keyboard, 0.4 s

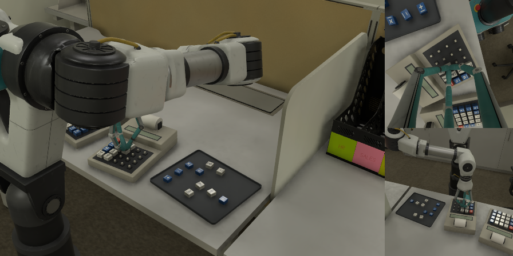R -192 766 1070, 0 100 1, -100 0 2, 0, tips 0 -5 200, 6 4 200, -7 4 200. Camera 821, 1 55 84, 100 -1 0

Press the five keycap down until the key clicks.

> a1 f1 s1 x1 thumb 0 3 -2 index -2 -1 -2 middle 1 -1 -2
